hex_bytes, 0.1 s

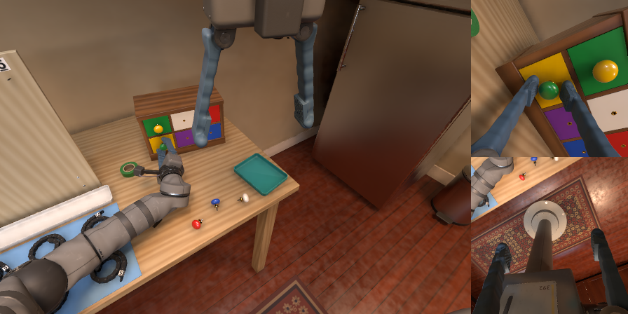R 24 175 238, 0 100 0, 96 0 27, 124. L -260 559 624, -35 12 93, 49 -82 29, 35. Camera 1430, 0 70 71, 100 0 0

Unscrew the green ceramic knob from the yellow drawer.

8008008008008008000008058027FD8037FDAA0B85
